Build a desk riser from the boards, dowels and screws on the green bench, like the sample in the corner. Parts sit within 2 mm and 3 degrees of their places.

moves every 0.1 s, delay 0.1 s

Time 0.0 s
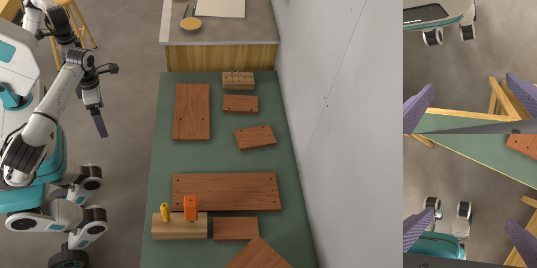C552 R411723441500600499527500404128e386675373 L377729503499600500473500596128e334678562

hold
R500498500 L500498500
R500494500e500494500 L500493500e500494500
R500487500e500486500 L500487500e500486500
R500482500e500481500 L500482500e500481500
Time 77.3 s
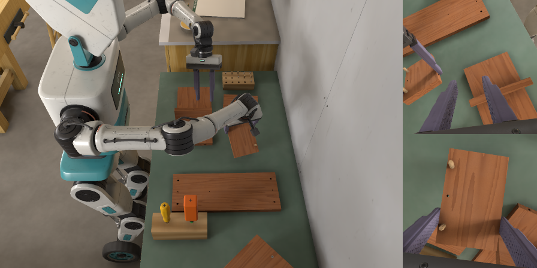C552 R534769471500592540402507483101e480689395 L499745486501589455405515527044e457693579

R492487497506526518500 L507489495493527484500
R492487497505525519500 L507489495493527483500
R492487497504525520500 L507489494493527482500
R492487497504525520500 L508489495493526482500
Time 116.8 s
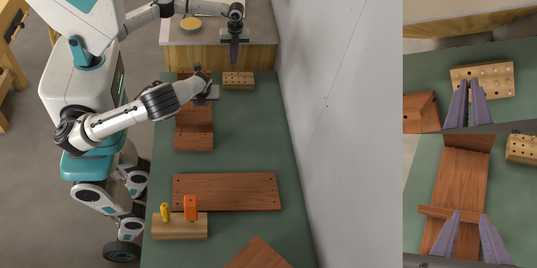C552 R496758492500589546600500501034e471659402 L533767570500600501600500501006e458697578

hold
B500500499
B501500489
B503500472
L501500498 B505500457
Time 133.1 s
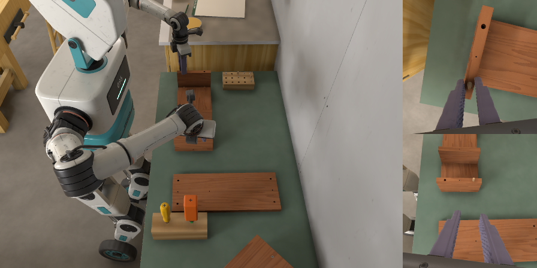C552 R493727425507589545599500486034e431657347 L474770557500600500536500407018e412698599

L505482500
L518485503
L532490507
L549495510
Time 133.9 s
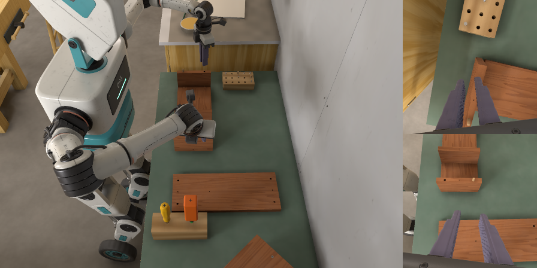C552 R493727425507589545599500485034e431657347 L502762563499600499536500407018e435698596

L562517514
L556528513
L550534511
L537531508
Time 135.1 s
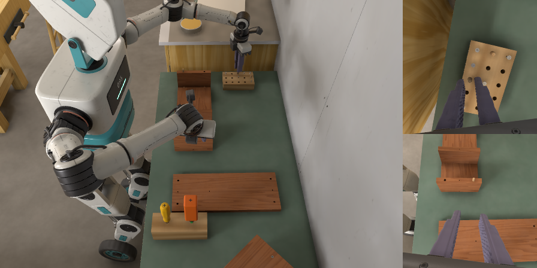C552 R493727425507589545599500486034e431657347 L540780570500600500537500407018e466702579

L500513500
L500508500
hold
hold
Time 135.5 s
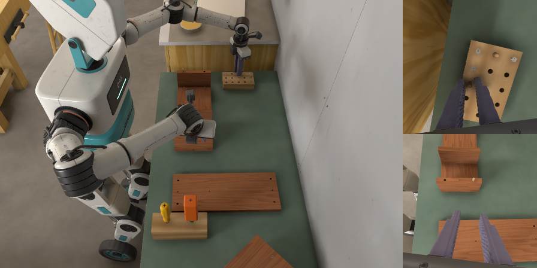C552 R493727425507589545599500486034e431657347 L540786570500600500536500407018e467704578

hold
L500500500500500500482
hold
hold
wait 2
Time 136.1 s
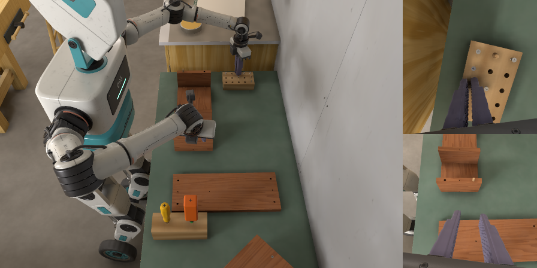C552 R493727425507589545599500486034e431657347 L540786570500600500536500407006e467704578

hold
L500497500
L500492500
L500486500
L500482500
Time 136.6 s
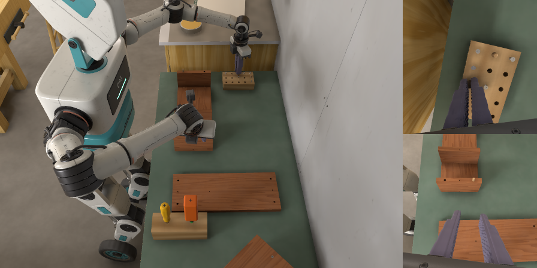C552 R493727425507589545599500486034e431657347 L540783570500600500536500407006e467704578

L496478499
L491475497
L479473493
L465471488
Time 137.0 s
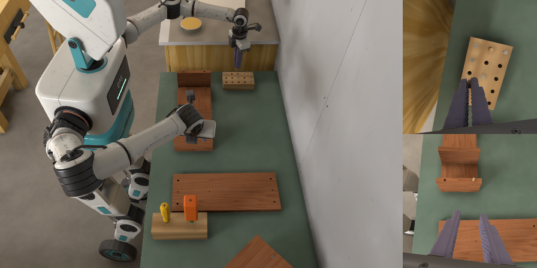C552 R493727425507589545599500486034e431657347 L537773569501600500536500407006e464700581

L454474484
L446483481
L442492480
L441497480
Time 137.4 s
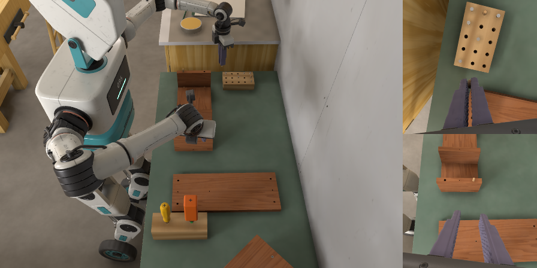C552 R493727425507589545599500486034e431657347 L516763562501600501536500407006e449697591

L449500482
L463501486
L478502492
L491501496
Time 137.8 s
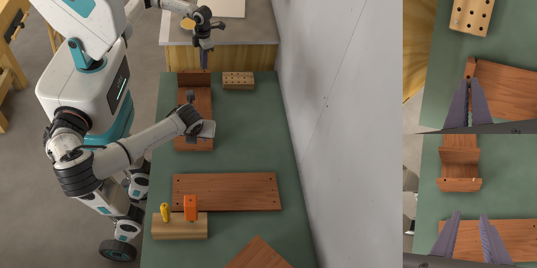C552 R493727425507589545599500486034e431657347 L497763556501600501536500407006e434698596

hold
L500500500
hold
L503502503
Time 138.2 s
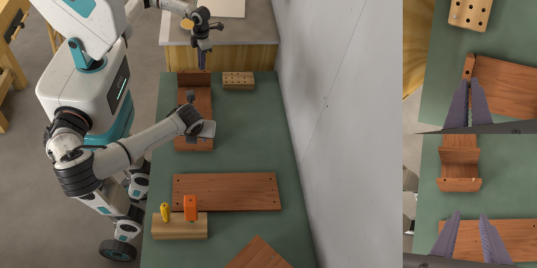C552 R493727425507589545599500486034e431657347 L496763555500600500536500407006e433698597

L509504506
L510506506
L505506503
L501506500
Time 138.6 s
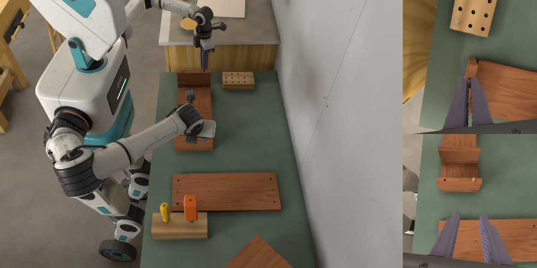C552 R493727425507589545599500486034e431657347 L499765557500600500537500407006e435698596

L500507500
L500506500
hold
hold
L500510501
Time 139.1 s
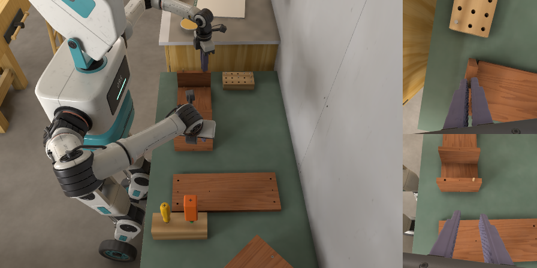C552 R493727425507589545599500486034e431656347 L499767557500600500536500407006e435698596

L500517501
L500517501
L500517501
L500516501
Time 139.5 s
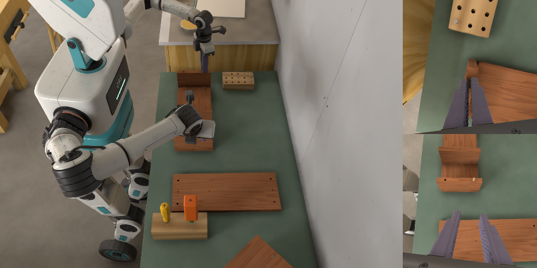C552 R492727425507589545599499486034e431656347 L499769557501600500536500407006e435698596

L500513501
L499507501
L499502500
L499501500
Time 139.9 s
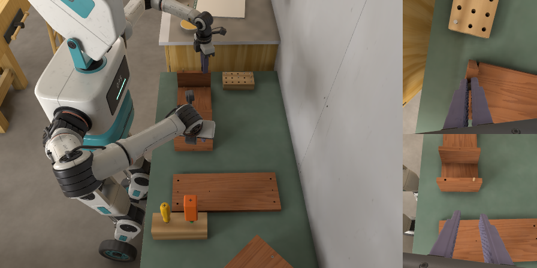C552 R492728425507589545599500486034e431657347 L499770557501600500536500407006e435698596

hold
hold
hold
R500500500500500500532 L499501500500500500512
hold
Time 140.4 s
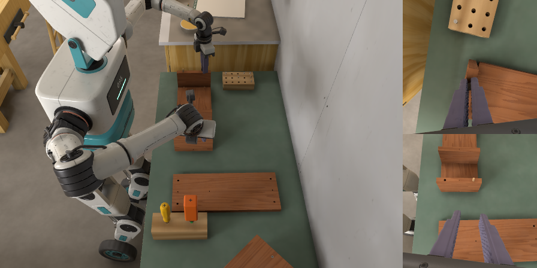C552 R493727425507589545599500486034e431657347 L499770557500600500536500407006e435698596

hold
hold
hold
hold
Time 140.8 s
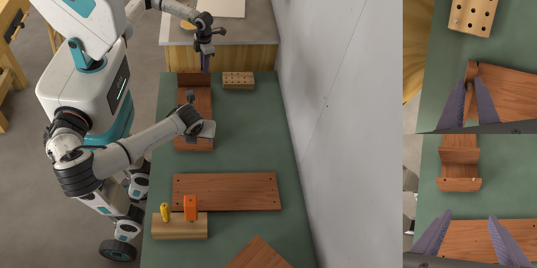C552 R493727425507589545599500486066e431657347 L499770557500600500536500407018e435698596

R500501499499500500500 L500500501
R499503490497499500500 L500497501
R497504478494498500500e495505493 L500492500
R495506460490497500500e492509489 L501486499
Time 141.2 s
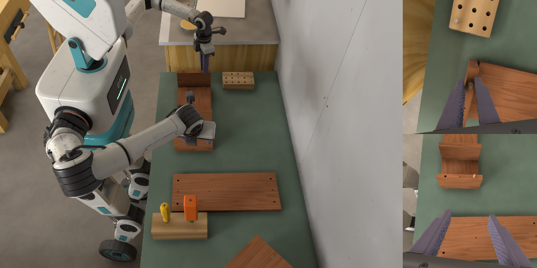C552 R492728422506590542599499487066e431656346 L499769558500600500536500407018e435698596

R494509445486496501500e490513485 L500483499
R493511438484496501500e489513486 L500485500
R493511436483495501500e489514487 L500489500
R493510437483495502500e490512489 L500494500
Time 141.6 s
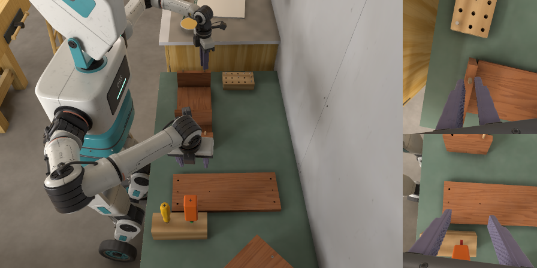C552 R489732398504597523600498493066e426662340 L499763557501600500536500407018e434697596

R493509441484495502500e491511491 L500498500
R495507454487496501500e494511492
R496504469491498501500e497508495
R498502484495499501500
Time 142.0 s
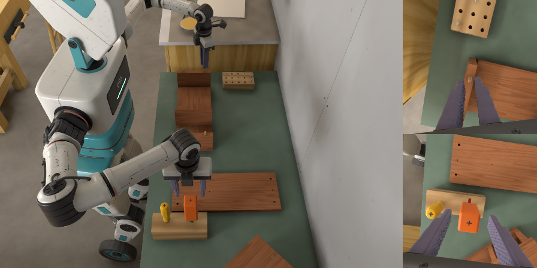C552 R487735376501600503600499500066e422668335 L499762557500600500536500407018e435697596

hold
hold
hold
R501506501
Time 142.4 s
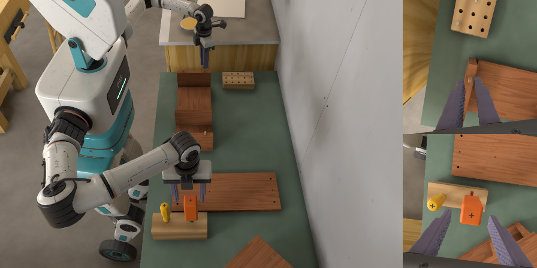C552 R486736373500600500600500500066e421668335 L499762557500600500536500407018e435697596

R502515502499499500500
R502528501
R501539501
R501545500e506521495
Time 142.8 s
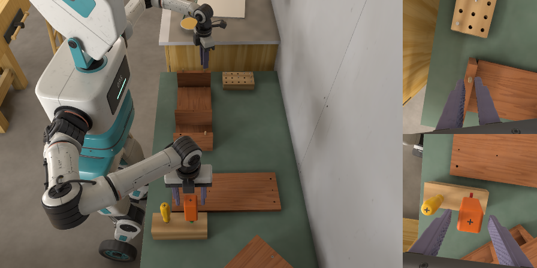C552 R487745373500600499600500501066e423670335 L499762557500600500536500407018e435697596

R500547500
R500544500
R500538500
R500527500e503516497
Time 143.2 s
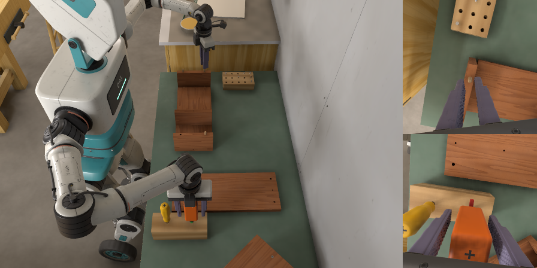C552 R487765373500600499600500501066e426678334 L499762557500600500536500407018e435698596

R500516500e501514497
R500507499 L500500500
hold
hold
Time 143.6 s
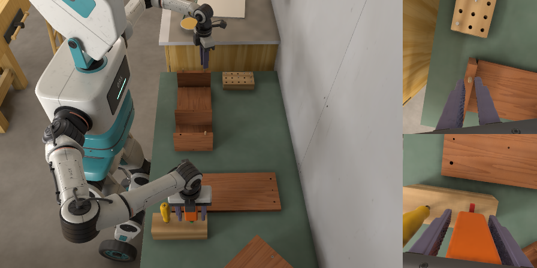C552 R487771373500600499600500501066e427683333 L499762557500600500536500407018e435697596

R500500500500500500460
R500500500500500500460
R500500500500500500460
hold
R500500500500500500460
R500500500500500500490
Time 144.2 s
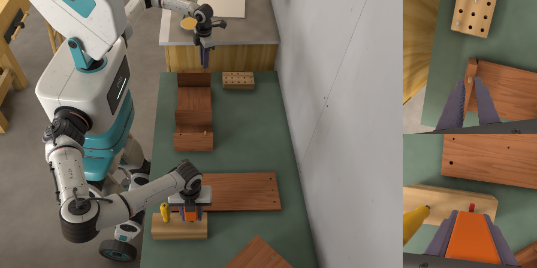C552 R487771373500600499600500501042e427683333 L499762557500600500536500407018e435697596

R500500500500500500490 L499499498
R500499500500500500490 L496495490
R500496500 L493489480
R500486500 L490484471
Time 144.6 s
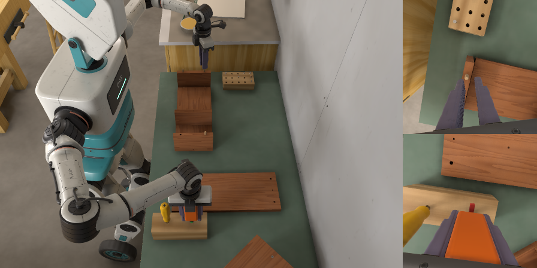C552 R487771373500600499600500501042e427683333 L497759553500600500536500407018e436697596

R500474500 L488483469
R500463501e496495500 L492489479e509494497
R500458501e494486501 L497495491
R500463501 L499498497
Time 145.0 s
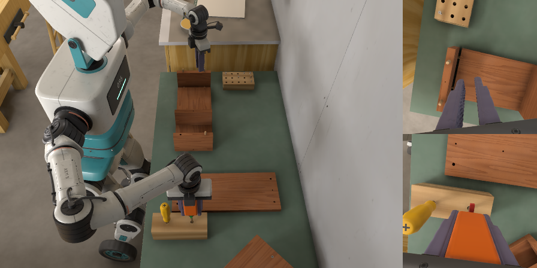C552 R487759373500600500600500501042e425681332 L494754544501600501537501407018e439696595

R501468501
R500465500
R500459500
R500462500
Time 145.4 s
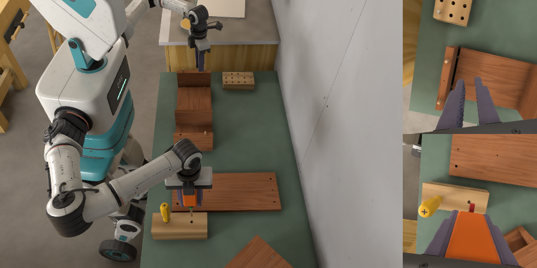C552 R487743373500600500600500501042e424676333 L494754543500600501536500407018e440695595

R500470500
R500484500
R500495500
hold
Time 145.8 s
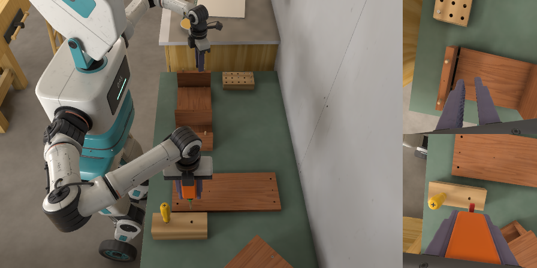C552 R487732373500600499600500501042e423672334 L494754543500600500536500407018e440695595

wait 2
B493500507
B481500519
R498498502 B468499533
B457498544
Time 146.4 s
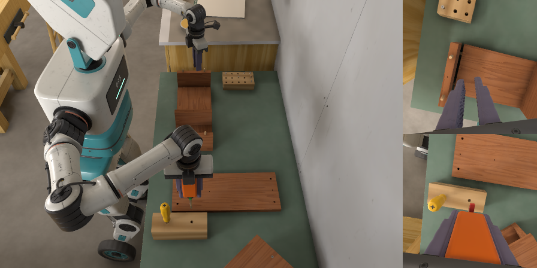C552 R487733376499600500600501503042e423672336 L489754546500600501539501408018e433695596

R499498501 L498500501 B448497553
B442497560
B439497563
B439497563
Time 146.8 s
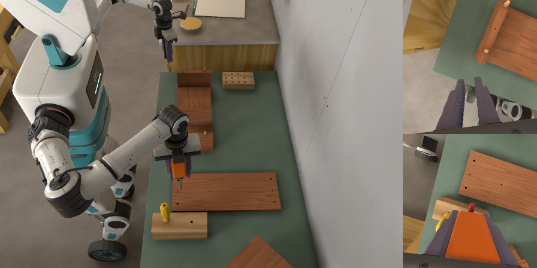C552 R477733394500600499598501519042e422672344 L452754562500600500553500415018e389696603

R500499500 B442496560
B448497554
B457498545
B468499534
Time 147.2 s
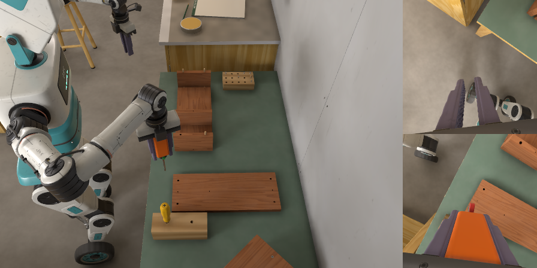C552 R460732414500600499592500539042e416672355 L402754573501600500569500428018e328696600

B480499522
R501500499 L502500499 B493500510
R501500498 B504500508
B514500517
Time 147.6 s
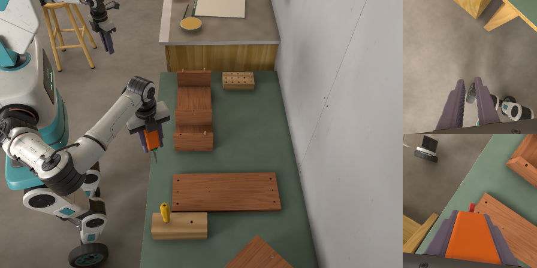C552 R456732419500600499590500544042e417672357 L389754575501600501573500432018e318696598

R501499502 B522501531
B530501544
L500501502 B537502555
R501500501 B542503564
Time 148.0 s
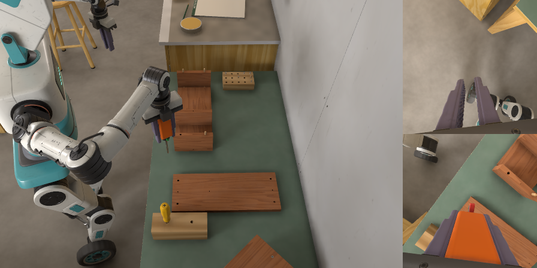C552 R470732437500600500585500553042e441672373 L386754584500600501580500440018e312696599

L499501501 B546503569
B548503572
B549503573
B548503571
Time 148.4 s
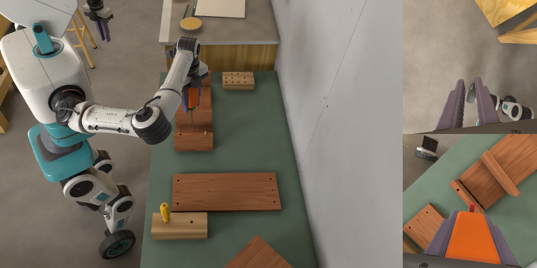C552 R489732470500600499573500568042e469672398 L379754599500600501590500456018e304696600

B545503566
B540503560
B534502551
B526501540
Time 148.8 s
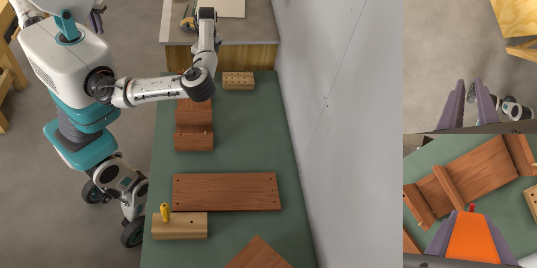C552 R502733510500600499557501582042e497672436 L367754614500600500597500476018e294696599

L501499499 B518501528
B510500515
R500498498
hold
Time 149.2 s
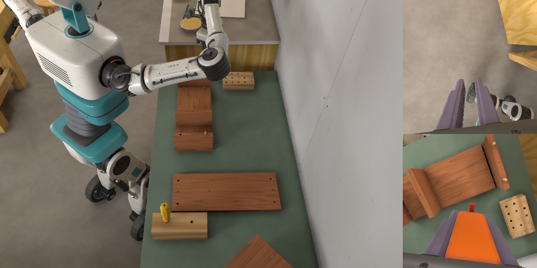C552 R505733529500600499549501587042e507672454 L362754619500600500599500485018e290696598

hold
hold
hold
hold
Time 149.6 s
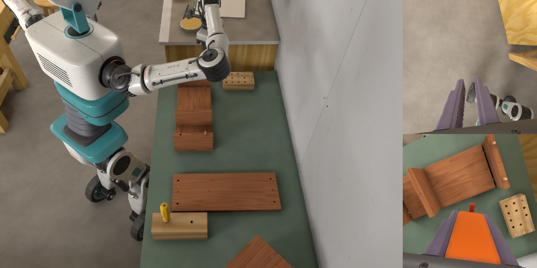C552 R505732528500600500550500587042e507672453 L362754619500600500599500485018e290696598

L500500500
hold
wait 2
R504504509
R508510521
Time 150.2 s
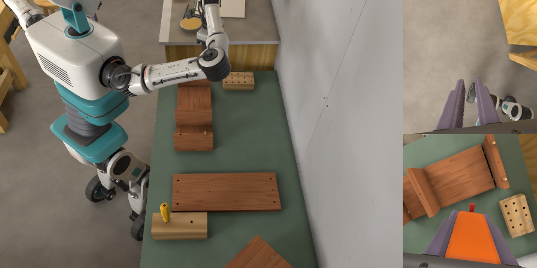C552 R505732528500600500550500587042e507672453 L362754619500600500599500485018e290696598

R514519535
R518525546
R521528551
R522528553
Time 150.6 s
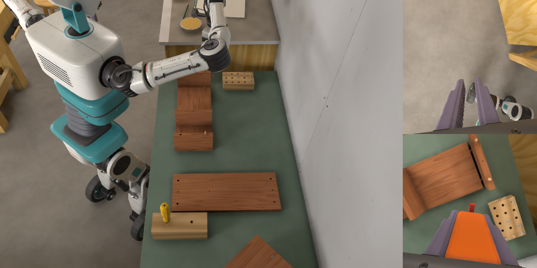C552 R511740542500600499550501587042e507673468 L362754619500600501599500485018e290696598

R522528553
R520526550
R516520538
R511513526
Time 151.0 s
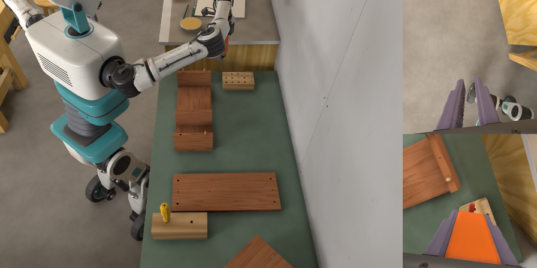C552 R521754567499600499549502587042e502682497 L362754619500600501599500485018e290696598

R506505513
hold
R500498500501500500500
hold
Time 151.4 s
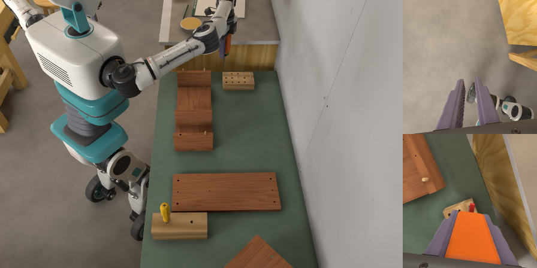C552 R523757572500600500550500587042e501684500 L362754619500600501599500485018e290696598

R500499500
hold
R502501498
R507505497
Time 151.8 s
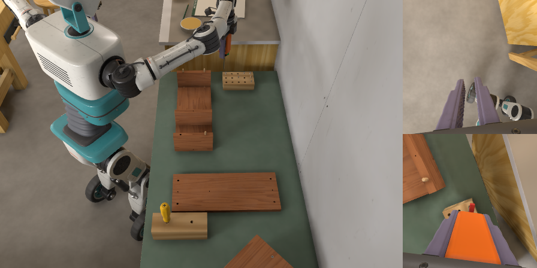C552 R523757572500600500549500587042e501684500 L362754619500600500599500485018e290696598

R508507497
R504505498
R501504499
R500505500
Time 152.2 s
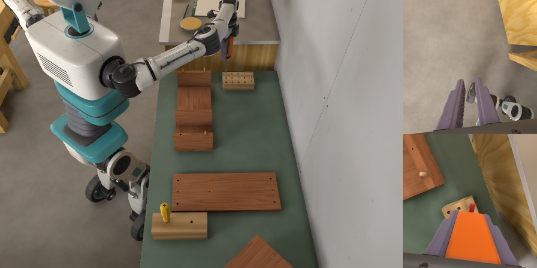C552 R525760571500600500550500587042e502685500 L362754619500600500599500485018e290696598

R500507500
R499509500
R499511500
hold
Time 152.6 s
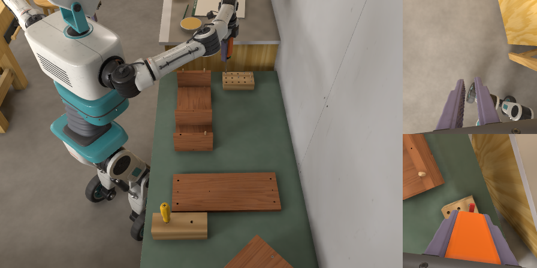C552 R525761571501600500550500587042e502686500 L361754619500600501599500485018e290695598

hold
hold
R500505500
R501498500
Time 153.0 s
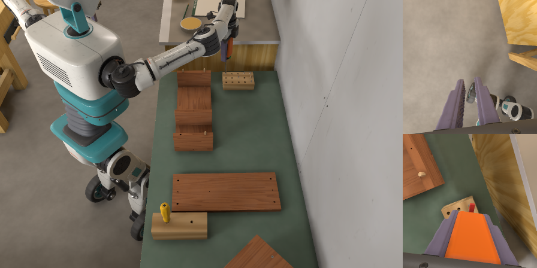C552 R525761571500600500549500587042e502686500 L361754619500600501599500485018e290696598

R500488500
R500476500
R499470500
R499472500e496485501
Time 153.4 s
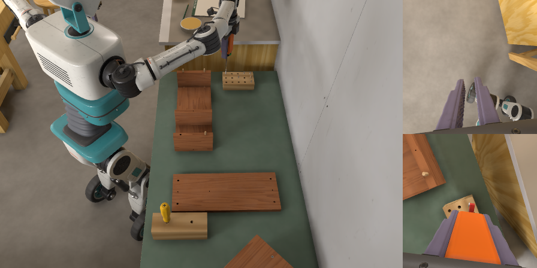C552 R525755571500600500550500587042e501684500 L362754619500600500599500485018e290696598

R500481500e497490502
R500491500e498495501
hold
hold
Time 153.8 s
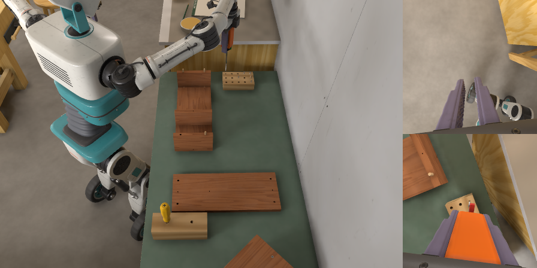C552 R525748571500600500550500587042e500680500 L362754619500600500599500485018e290696598

hold
R500495500 L500494500
R500490500 L500488500
R500482500 L500484500
R499477500 L499484499
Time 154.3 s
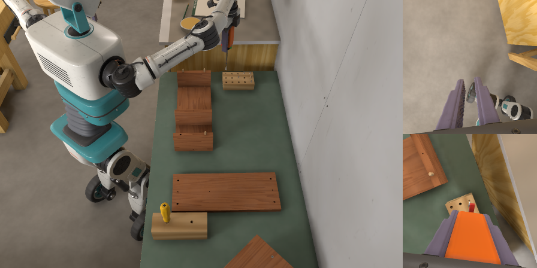C552 R525746571500600500550500587042e500678500 L362751619500600501599500485018e290695599

R499477500 L499490500
R500483500 L500495500
R500491500
R500496500
